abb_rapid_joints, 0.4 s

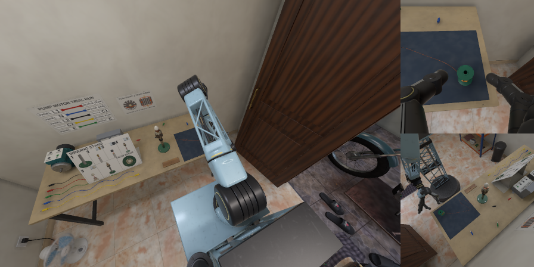R joints 2 71 -29 134 -20 -80 114, 581 -232 150, 78 -10 -61, -13 -99 0, 69, tips 0 -47 176, 30 124 157, 0 45 178, -30 124 157. Torso joints 750. Base. Camera 8 171 1093, 57 -26 -78, -42 -91 0
MoveAbsJ [1.5,71.3,-28.9,134.4,-19.6,-80.4,113.6], vmax, fine, tool0;
g_MoveTo 69.4;
Set_thumb [0.0,-47.3,175.8];
Set_index [30.3,124.4,156.8];
Set_middle [0.0,45.4,178.1];
Set_ring [-30.3,124.4,157.1];
Set_torso [750.3];
Set_base [0.0,0.0,0.0];

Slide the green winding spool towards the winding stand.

MoveAbsJ [2.5,76.3,-26.9,129.6,-16.9,-80.3,113.1], vmax, fine, tool0;
g_MoveTo 70.1;
Set_thumb [0.0,-48.3,175.9];
Set_middle [0.0,45.7,178.1];
Set_base [-0.1,0.0,0.0];
